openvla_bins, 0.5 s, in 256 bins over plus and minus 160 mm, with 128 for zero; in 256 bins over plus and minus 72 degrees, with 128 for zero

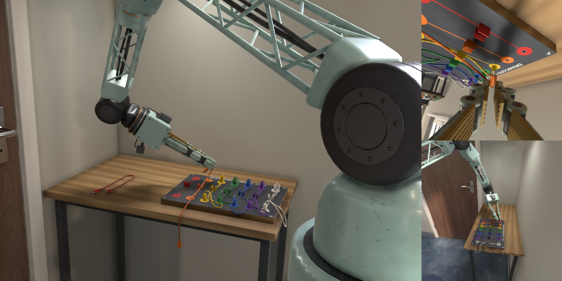R -12 67 1292, 82 50 27, -17 -23 96, 9. Base. Camera 1284, 3 -97 -25

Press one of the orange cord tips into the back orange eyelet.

132 134 145 128 129 125 8 128 128 128
